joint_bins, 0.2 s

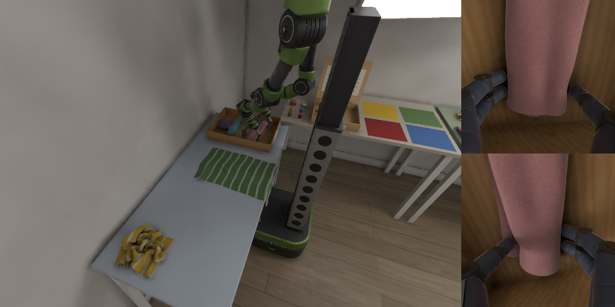R joints 17 -11 81 -4 -108 -6, 276 -288 830, 2 0 -100, 98 -19 2, 60, tips 0 -39 146, 12 38 147, -12 38 147. L joints -48 22 39 23 -94 32, 312 -106 828, 0 0 -100, -98 19 0, 83, tips 0 51 146, 12 -49 147, -12 -49 147. Torso joints 844. Base. Camera 5 1090 1760, 27 -70 -66, -93 -36 0

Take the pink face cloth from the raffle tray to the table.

128 128 128 128 128 128 103 128 131 128 128 125 128 128 125 128 128 128 128 128 128 128 150 128 125 128 128 131 128 128 131 128 128 128 128 128
